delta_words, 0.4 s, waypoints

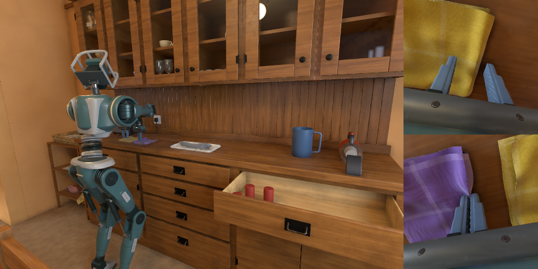R -539 396 1834, 0 100 1, -84 -1 54, 3. L -696 390 1938, 5 100 -3, -85 6 52, 43. Base. Camera 599, -1 20 98, 100 3 0

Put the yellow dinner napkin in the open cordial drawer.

R right 0 tipaway 0 close 1 L right 1 down 13 tipaway 0 B500500500
